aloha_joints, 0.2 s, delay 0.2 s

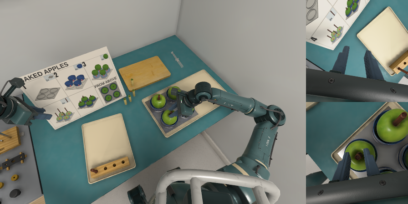R joints 88 63 -74 118 -78 75 -12, 426 -171 111, 18 45 -88, 93 -38 0, 28. L joints 120 50 -98 66 -65 95 -37, 550 332 249, 21 -31 -93, -84 -55 0, 32. Torso joints 247. Base. Camera 161 54 774, 46 -21 -86, -39 -92 2
[2.094, 0.880, -1.703, 1.148, -1.129, 1.652, -0.651, 0.30, 1.538, 1.094, -1.286, 2.065, -1.363, 1.307, -0.205, 0.25, 0.247, 0.000, 0.000, 0.000]

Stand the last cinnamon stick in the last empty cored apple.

[2.093, 0.880, -1.703, 1.146, -1.129, 1.652, -0.652, 0.30, 1.614, 0.996, -1.248, 2.052, -1.323, 1.377, -0.089, 0.28, 0.247, 0.000, 0.000, 0.000]
